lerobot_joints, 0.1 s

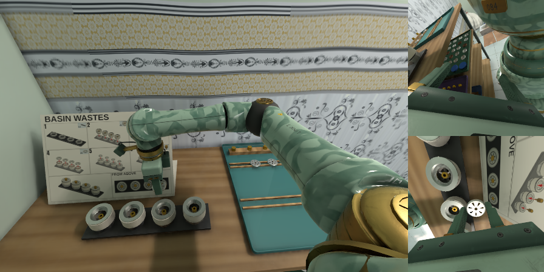R joints 99 41 -90 98 122 -107 33, 526 -199 95, -1 0 -100, 85 -52 0, 42. L joints 6 20 -21 119 -137 112 -156, 272 37 -18, -35 -82 -45, -53 57 -63, 110. Torso joints 249. Base. Head -43 33. Camera 170 -61 504, 61 -57 -54, -68 -73 0
{"right_j1.pos": 98.8, "right_j2.pos": 41.1, "right_j3.pos": -90.4, "right_j4.pos": 98.3, "right_j5.pos": 121.8, "right_j6.pos": -107.0, "right_j7.pos": 33.0, "right_grip.pos": 38, "left_j1.pos": 5.9, "left_j2.pos": 19.8, "left_j3.pos": -21.5, "left_j4.pos": 118.5, "left_j5.pos": -137.3, "left_j6.pos": 111.9, "left_j7.pos": -155.6, "left_grip.pos": 100, "t1.pos": 249.4, "forward.pos": 0.0, "left.pos": 0.0, "turn_left.pos": 0.0, "pan.pos": -42.9, "tilt.pos": 33.0}

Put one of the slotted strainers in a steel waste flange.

{"right_j1.pos": 98.9, "right_j2.pos": 32.3, "right_j3.pos": -90.6, "right_j4.pos": 92.4, "right_j5.pos": 121.4, "right_j6.pos": -106.5, "right_j7.pos": 34.5, "right_grip.pos": 34, "left_j1.pos": 5.9, "left_j2.pos": 19.8, "left_j3.pos": -21.4, "left_j4.pos": 118.5, "left_j5.pos": -137.3, "left_j6.pos": 111.9, "left_j7.pos": -155.6, "left_grip.pos": 100, "t1.pos": 249.4, "forward.pos": 0.0, "left.pos": -0.1, "turn_left.pos": 0.0, "pan.pos": -42.9, "tilt.pos": 33.0}
